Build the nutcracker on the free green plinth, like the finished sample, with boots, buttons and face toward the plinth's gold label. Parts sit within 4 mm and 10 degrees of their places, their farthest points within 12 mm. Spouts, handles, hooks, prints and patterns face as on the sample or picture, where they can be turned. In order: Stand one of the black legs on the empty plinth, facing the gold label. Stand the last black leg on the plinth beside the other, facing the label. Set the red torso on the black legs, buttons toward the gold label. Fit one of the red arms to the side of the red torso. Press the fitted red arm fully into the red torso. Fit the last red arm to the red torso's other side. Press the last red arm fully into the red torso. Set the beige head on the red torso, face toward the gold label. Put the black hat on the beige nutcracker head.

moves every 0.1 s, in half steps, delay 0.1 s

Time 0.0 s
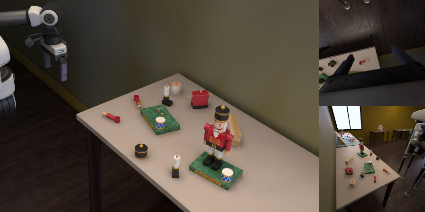C534 R411714616500600500435500576110e323672605

hold
R500496500
R500482500e500482500
R500466500e500464500
R500452500e500454500
R500446500e502454499
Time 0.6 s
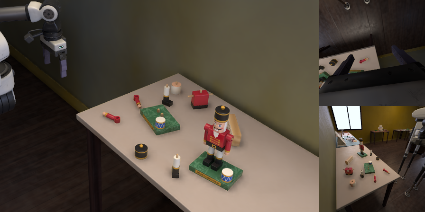C534 R411708616500600500435500576110e323668605

R500454500e502458499
R500462500e500462500
R500464500e500462500
R500462500e500462500
R500464500e500464500
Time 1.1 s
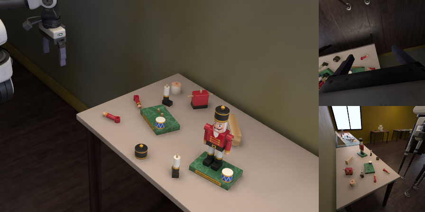C534 R411697616500600500435500576110e323657605

R500472500e498468501
Re498478501
hold
hold
hold
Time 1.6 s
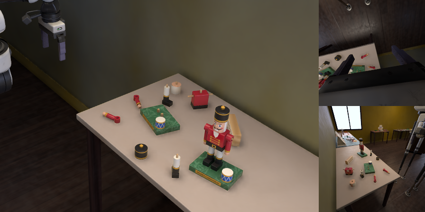C534 R411692616500600500435500576110e323650605

hold
R500498500
B507504500
B518511500
B530518499
B541525499
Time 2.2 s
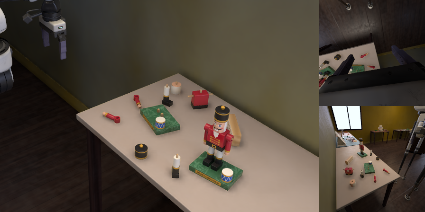C534 R412692619500600501435499576110e324650609

B549529499
B552532500
B552532499
B549530499
B543525499
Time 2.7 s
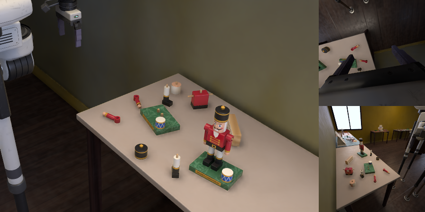C534 R422692647500600500435500576110e334650636

B533520500
B521513500
B509505500
hold
hold
